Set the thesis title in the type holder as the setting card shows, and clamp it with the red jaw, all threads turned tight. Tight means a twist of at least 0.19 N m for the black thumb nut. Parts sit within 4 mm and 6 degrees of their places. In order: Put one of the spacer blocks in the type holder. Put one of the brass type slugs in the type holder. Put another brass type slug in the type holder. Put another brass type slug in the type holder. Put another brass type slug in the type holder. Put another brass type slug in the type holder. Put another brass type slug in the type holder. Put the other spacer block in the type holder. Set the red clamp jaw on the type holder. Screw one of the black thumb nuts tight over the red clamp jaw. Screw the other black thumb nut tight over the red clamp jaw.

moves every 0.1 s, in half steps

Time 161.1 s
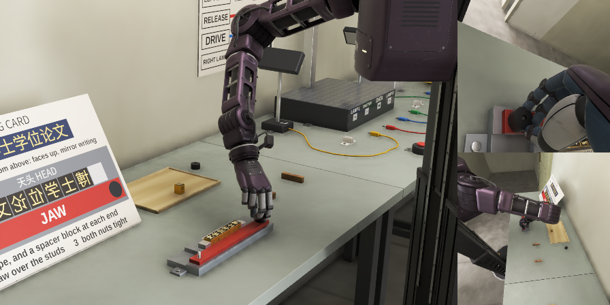C518 R519654607500600499540499408005t506532602i520554605m505544601r491536547l482535543e516565675

R512500502
Rt508516494i498488497m500498500
Rt508514495i499490497m500500501
Rt507503499i499497499m500507502r500500501l501499502
Rt507490502i499505500m501515504r500499504l501499504
Rt507486502i500507500m501516503r500498505l501498506
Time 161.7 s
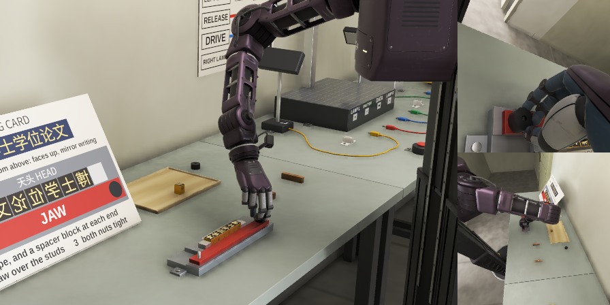C518 R519654607500600499540499408008t505530603i520555605m505546602r491536548l482534544e517565675

Rt509485502i500508500m501515502
R506502501t507490500i500504500m500507500r500500502
Rt502497500m500502500r500500502
Rt499501500l500500501
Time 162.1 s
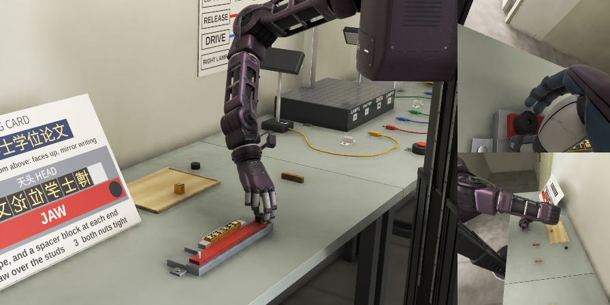C518 R520654608501600500540499408036t514514604i520562605m505563605r492535553l483533549e517565675

hold
Rr500500501
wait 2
R500490498t500498500i500501500m500501500r500499501
R500480500
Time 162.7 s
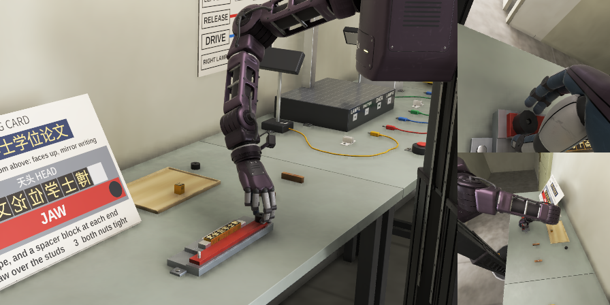C518 R520653607501600500540500408034t513516605i520562605m505562605r492534555l482533550e517565675

R498468508500504500500t500499500
R494460519500512500500i500501500m500501500
R483462544502526500500
R472470570500540500500
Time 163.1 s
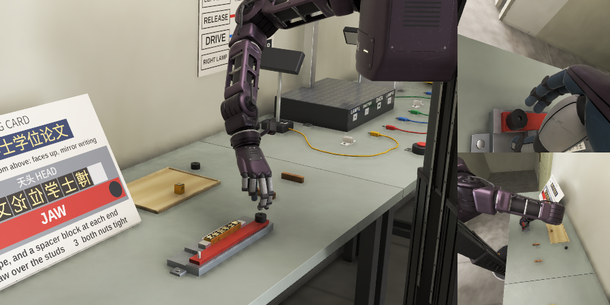C518 R518646612500600500532500405036t513515605i520564605m505564605r492534555l482533550e519559682

R462478596500552502500
R457484614500562502500
R454490619500566500500
R451492623500568500500
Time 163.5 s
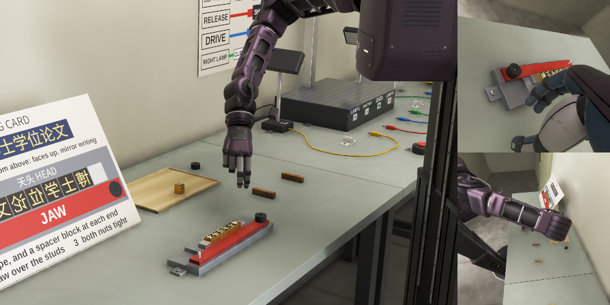C518 R510643634500600499491499400036t513515605i520564605m505564605r492534555l482533550e536553697

R451496623502568500500
R451500623502568500500
R449502622502568500500
R451504623502568502500
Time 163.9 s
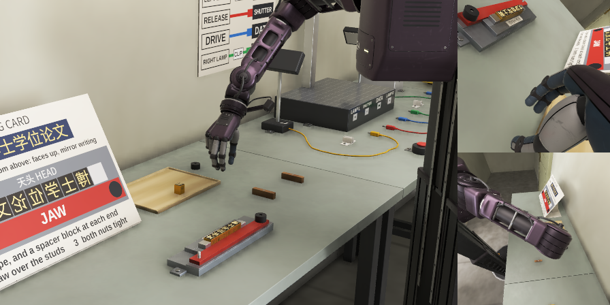C518 R500642660500600500445500416036t513515605i520564605m505564605r492534555l482533550e548550704

R451506623502568502500
R451510623500566500500
R449514620500566500500
R452518617502566500500
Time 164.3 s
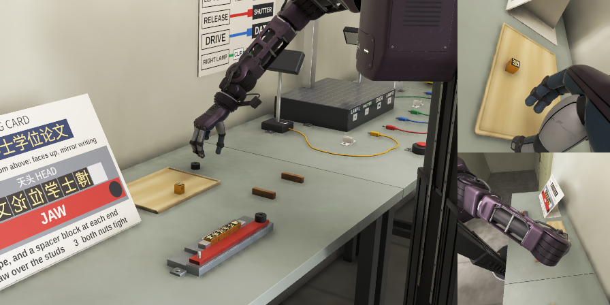C518 R490644686500600500413500451036t513515605i520564605m505564605r492534555l482533550e552551705

R458520600502558500500
R465522581502546502500
R475524554502532502500
R485522536502522500500
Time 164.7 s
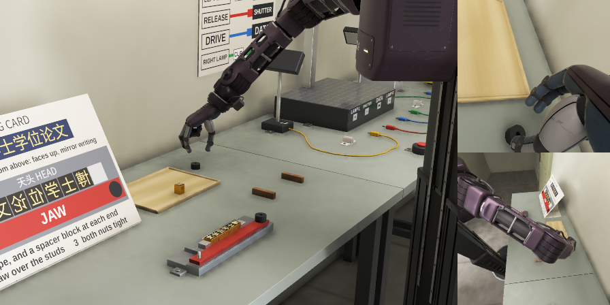C518 R483649705499600500401499483036t513515605i520564605m505564605r492534555l482533550e550556703

R491518516500512500500
R495514503500506500500
hold
hold
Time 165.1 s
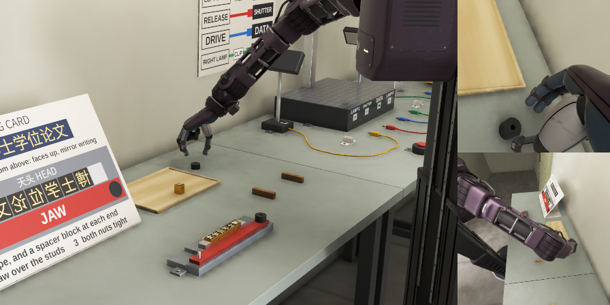C518 R482652707500600500401500489036t513515605i520564605m505564605r492534555l482533550e548559701

hold
R500498498
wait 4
R499498496
hold
hold
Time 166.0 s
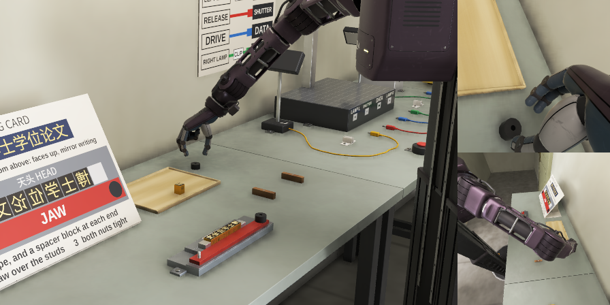C518 R481652707500600500401500489036t513515605i520564605m505564605r492534555l482533550e548559701

hold
R500508498
R502520498
R503528496500502498500
R502528498
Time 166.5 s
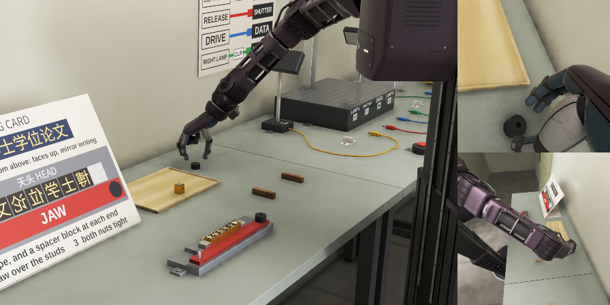C518 R482655707500600500401500489036t513515605i520564605m505564605r492534555l482533550e548562700

R500524498
R500520498t500505500i500495500m500494500
R500512498m500490500
R501506496t500505500i500495500m500495500
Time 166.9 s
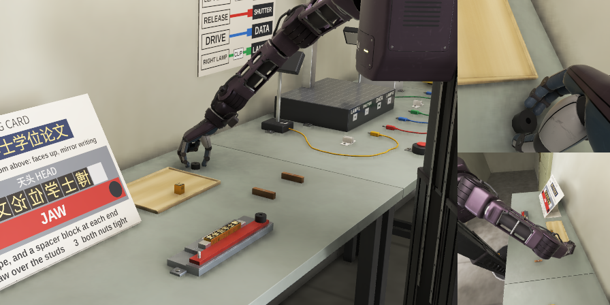C518 R482660707500600500401500490028t513518605i520560605m505559605r492534555l482533550e547567697

Rt500504500i500494500m500495500
Rt500504500i500495500
Rt500502500i500498500m500499500
Rt501513496i499494498m500494497r500500499l500500499
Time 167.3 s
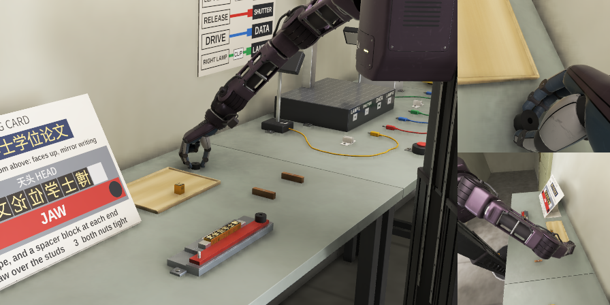C518 R482660707500600500401500490021t513522605i520555606m505555606r492534555l482533550e547567697

Rt502525491i498488496m499488495r500500497l500500498
Rt503528488i498486495m499486493
Rt502522492i499489496m499488495r500500498l501500498
R500494498t501516495i499492497m500490496r500500498l501501498
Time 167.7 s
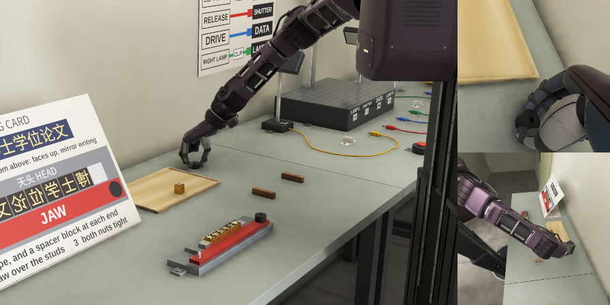C518 R482660707500600500401500490016t513525604i520553605m505554605r492534553l482533548e547567697

R500484498t500514496i499492498m500491497r500500498
R500470498t500513496i499494498m500492497r500500498l500500498
R500456498t500511497i499495499m500493498r500500498l500500498
R501446484500494500500t501510497i499496499m500494498r500500498
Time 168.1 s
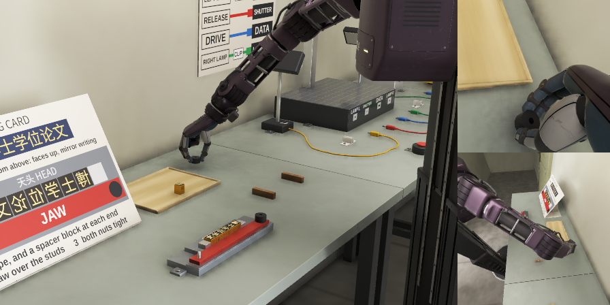C518 R482655707500600500401500490017t513524604i520553605m505554605r492534550l482533545e547562700

R503444456500486500500t501509498r500500498l500501498
R506452422500474500500r500501498
R508464391500462500500t501511497
R508474371500454500500t501513496i500495498m500493497l500501499
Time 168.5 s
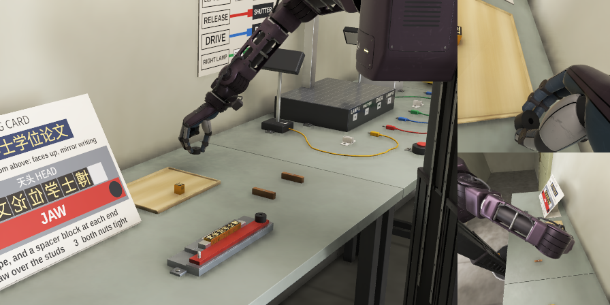C518 R482646693500600501404500474018t513523604i520553605m505554605r492534548l482534543e546550703

R508482361500452500500r500501499
R510486361500452498500
R510488361498452498500t501515496i499494499m499492497r499501499
R509490363498450498500t501517494i498493498m499491496r499501500
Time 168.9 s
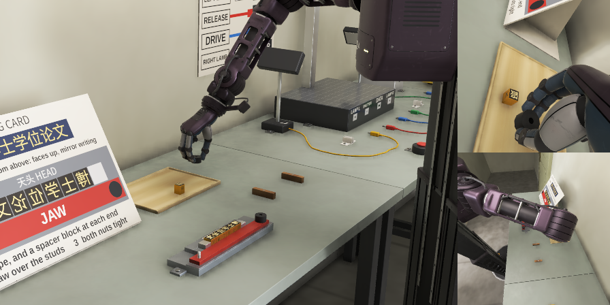C518 R484643665500600501418500443017t513524604i520553605m505554605r492535547l482535543e535545698

R509494363500452498500m499490496
R509494363500452500500t501513496i499494498m500492497r500501500
R509496363500452500500t500511497i500495498m500493497
R509498363498452500500t500510498i500496499m500493498
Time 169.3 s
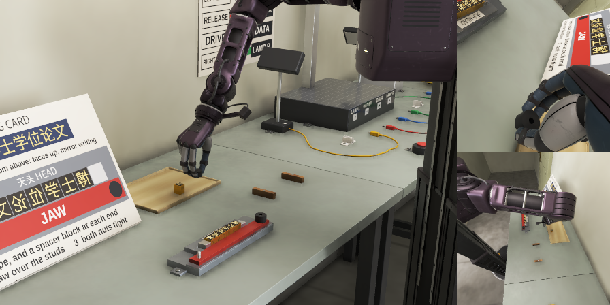C518 R485642638500600501442501418017t513524604i520553605m505554605r491536547l482535543e520543687

R511498364498452500500
R511500364500452500500t501512497i499496499
R511502365500452500500t501510497m500494497
R509504363500452500500t500509498i499497500m500495498
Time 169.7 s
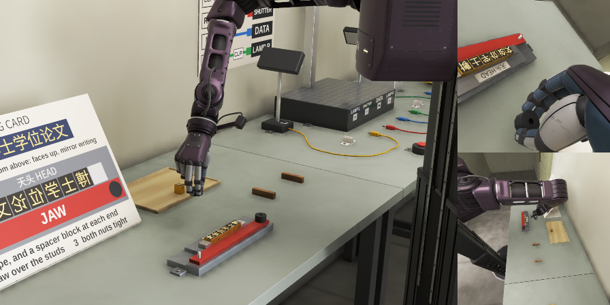C518 R486642610500600501473501404017t513524604i520553605m505554605r491536547l482535543e506544668

R511506364500452500500
R511508364500452500500t500510497i499496499m500494498e472534396
R511510365500452500500e484546399
R508514377500456500500t501508498i500497499m500495498
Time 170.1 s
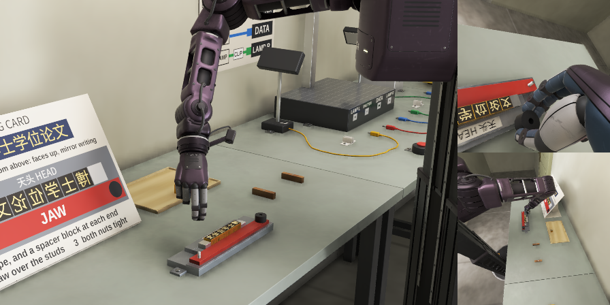C518 R488644582500600501508501400018t512524604i520553605m505554605r491536547l482535543e499551646

R509514394498464500500t501507498i500498499
R508516420498472500500t501509498i500497499m500494498e510550439
R506518442500480502500t501510498i499496499e512544451
R503518466500488502500t501513496i499495498m499493497
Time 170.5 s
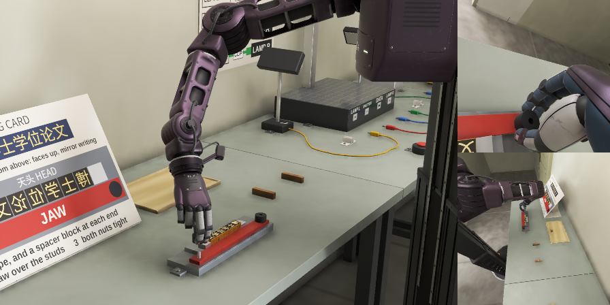C518 R489648565501600501529501404018t513523604i520553605m506554605r491536547l482535543e500561631

R502512480
R504508493500498500500t500510497i499497499m500494498
Rt500509498
Rt501512497i499495499m500493497
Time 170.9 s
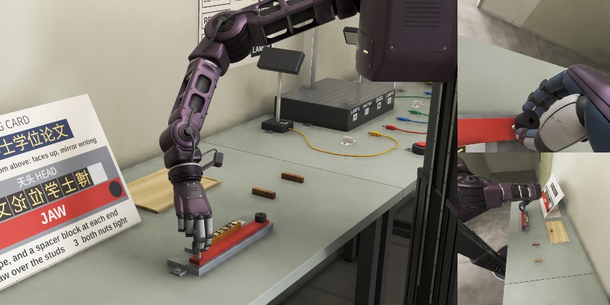C518 R489650562500600501532500405018t513524604i519554605m505554605r491536547l482535543e501563628

hold
hold
Rt500511497i500496499
Rt500510497m500494498
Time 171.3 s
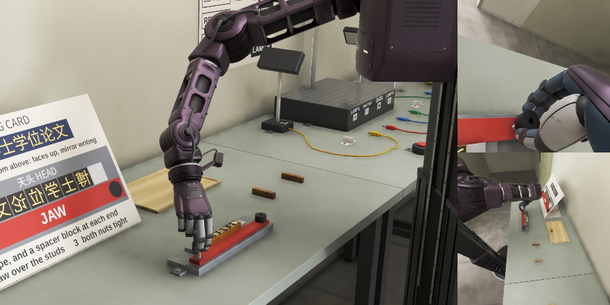C518 R489650562500600501532500405017t513524604i520553605m505554605r491536547l482535543e501563629

R502500500
Ri499497499
hold
R502500498
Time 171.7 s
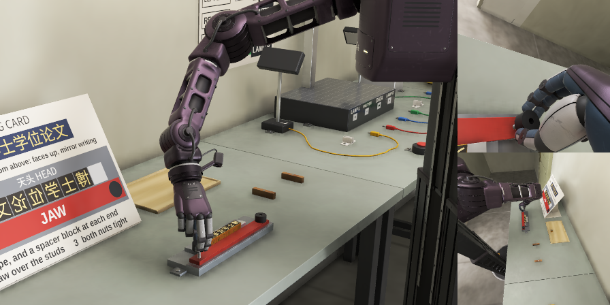C518 R489650562500600501532500405018t513524604i520553605m505554605r491536547l482535543e501563629

hold
hold
R504500501
R506502501498500502500
R504504501
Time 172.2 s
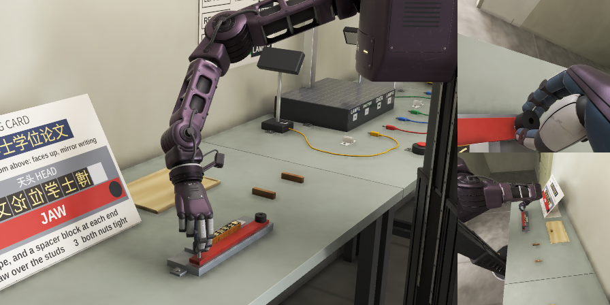C518 R489650563500600500532500405018t513524604i519553605m505554605r491536547l482535543e501564629

R502504498
R502506498
R502506498
R502506498
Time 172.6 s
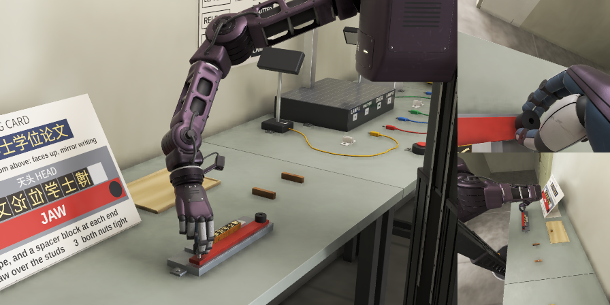C518 R489652563500600499532500405018t513524604i519553605m505554605r491536547l482535543e502565629

R502508500
R502508500
R502506498
hold
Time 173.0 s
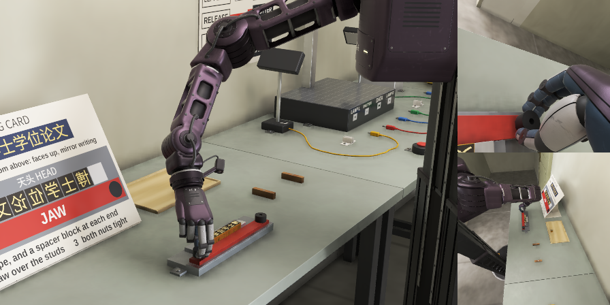C518 R489653563500600500532500405017t512524604i519553605m505554605r491536547l482535543e502566629

hold
hold
R500500498500534500500t501511497i500496499m500492497
R501500496500564500500
R500500498500572500500t501512497
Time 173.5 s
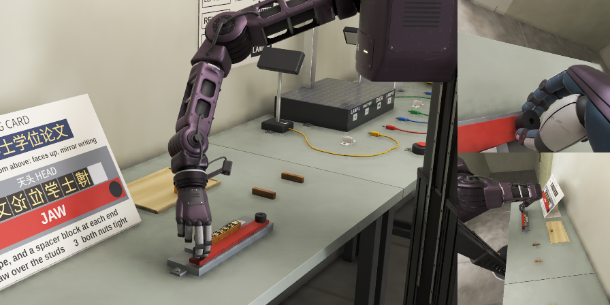C518 R489653562500600500511500401017t512524604i520553605m506554605r491536547l482535543e501562629

R500498498500562500500t502513497i499496499m499491497
R498498498500554500500t501511497m499493497e493464464
R480500498500536500500t501504499i500499500m500497499
R466502495502514500500t500499500i500501500m501502500
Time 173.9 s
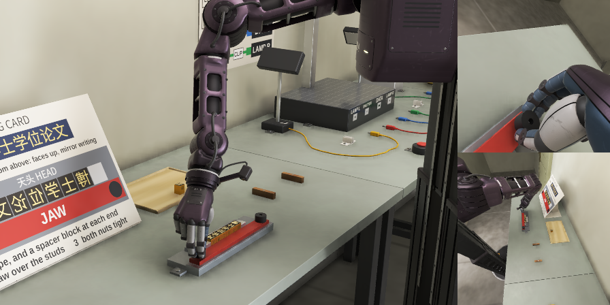C518 R489653562500600499475499403017t513523604i520552605m505554605r491536547l482535543e499555623

R497500485t498498500i500503500m501504501
R546500477m500504501e503498486
R560500494m500502500
R539500518
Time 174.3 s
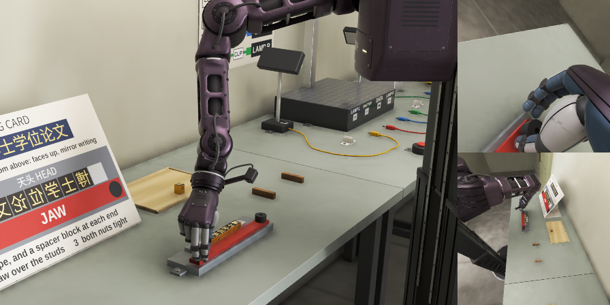C518 R493654560500600500472500404025t511519605i520556605m506557606r491536547l482535543e499555621

R483500531t502503500i500501500m500501500r500499502l500499502e497510544
R440500527t501501500r500498503l500499503e499514535
R434500505i500501500m499498499r500499502e502510509
R463500480r500500502
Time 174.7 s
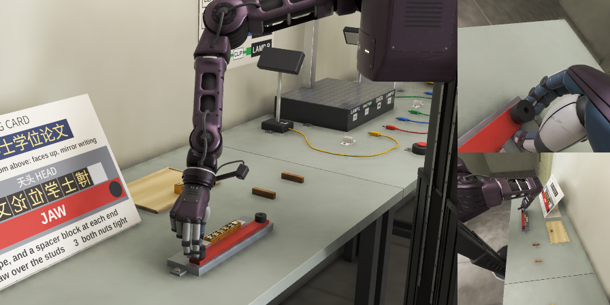C518 R486653565500600500473500404026t512521604i521561606m506559606r492535550l482534545e499557626

R521500466r500500502l500500501
R563500470l500500501
R564498495r500500502l500500501
R539498518t506505500l500500501e499510536
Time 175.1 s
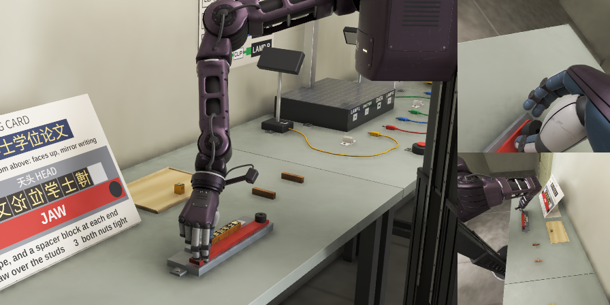C518 R493654560500600500473500404026t511519605i520557605m506558605r492535552l481534546e499557623

R479500533t502502500r500500502l500500501e499510545
R437502528l500500501
R436500505m499498500r500500502l500500501
R465502481i499497500m498495499l501500501
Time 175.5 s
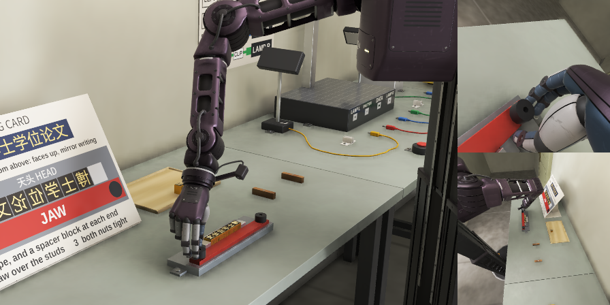C518 R486654565500600500473500404026t513521605i521561606m506559605r492535554l481534548e499558628

R521500467m499499500r500499501l501499502
R563500470l500500501
R564498495r500499501l500500501
R539498518l500500501e500514539
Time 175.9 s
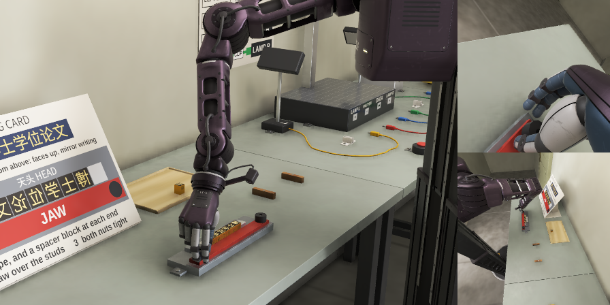C518 R492654560500600500473500404028t510517605i520558606m505558605r492534555l482533549e500559625

R479500533e500506541
R437500528
R434500505
R465502481i499497499m500495499
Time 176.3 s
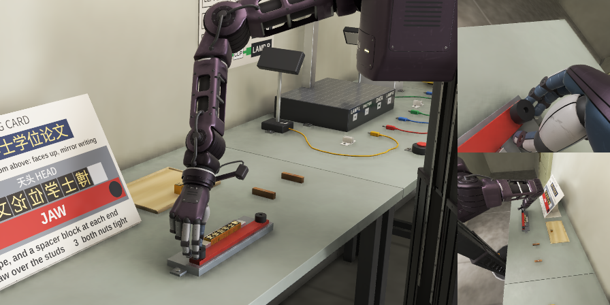C518 R487654565500600500473500404028t513521605i521563606m505560606r492533556l482533550e500559629

R521500467i499496499
R563498472i500499500
R564498497
R537498518m500501500e504518542
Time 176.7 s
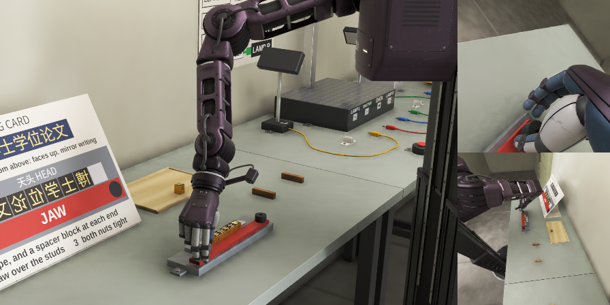C518 R493654560500600500473500404026t512519605i520557606m505557605r492533556l482533550e500560627

R480500531
R438500526
R434500505
R463502480i499498499m499494499
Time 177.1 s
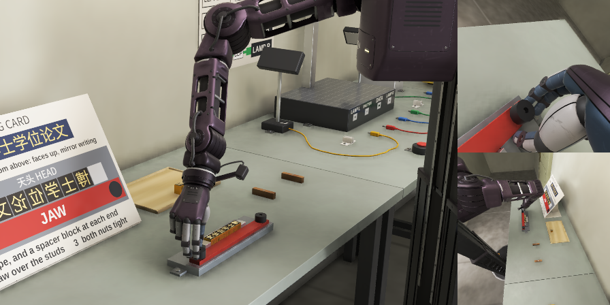C518 R486654564500600500473500404027t513521605i521561606m506559606r492533556l482533550e500559629

R521500467i499497499m500498500
R565498470
R564498497e507526536
R537498520e507524548
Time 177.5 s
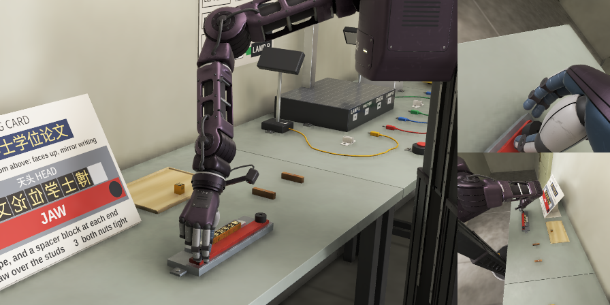C518 R493654560500600500473500404026t511519605i520558605m506558606r492533556l482533550e501562629

R479500533
R440502527
R434502503m499497499
R463502480m499494498
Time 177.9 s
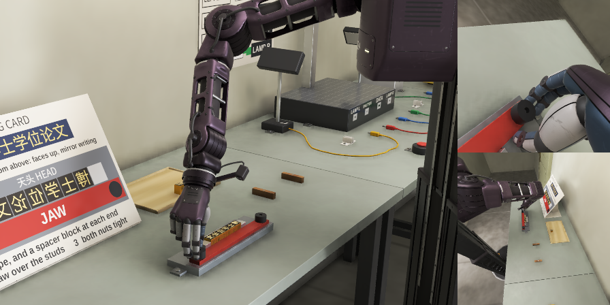C518 R486654564500600500473500404027t513521605i521561606m506559606r492533556l482533550e500561630

R519500467i499496500m500499500
R565498472
R564498497e510532541
R537498520e510526551
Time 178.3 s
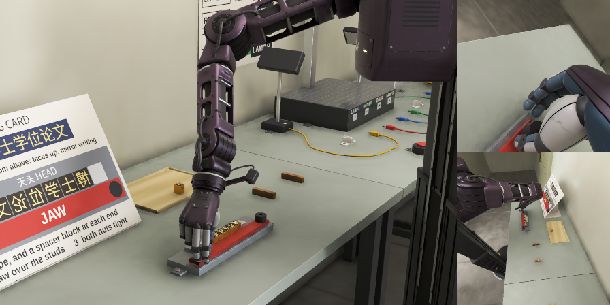C518 R493654560500600500473500404026t512519605i520557606m506558606r492533556l482533550e501564631

R479500533e500502531
R438500526i500501500
R434502503m499497499
R463500480m498494498
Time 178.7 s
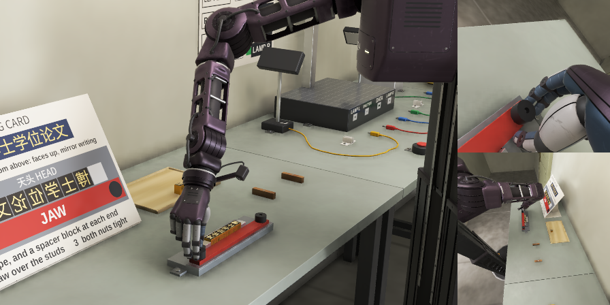C518 R487654565500600500473500404028t513521605i521562606m506560606r492533556l482533550e500562632

R521500467i499496499m499498499
R565498472
R564498497m500501500
R535498519
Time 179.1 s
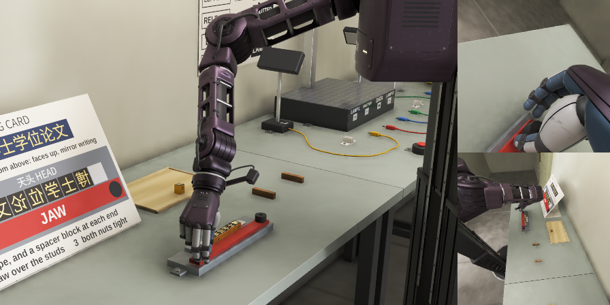C518 R493654560500600500473500404026t512519605i520557605m505557605r492533556l482533550e502566633

R480502531
R438502526
R434500503m500497500
R461500480m500494499
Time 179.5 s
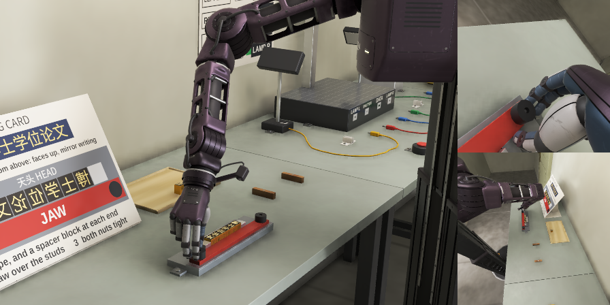C518 R486654564500600500473500404027t513521605i520561606m505559605r492533556l482533550e501562632

R521500467m500498500
R565500472
R566498497
R535498519
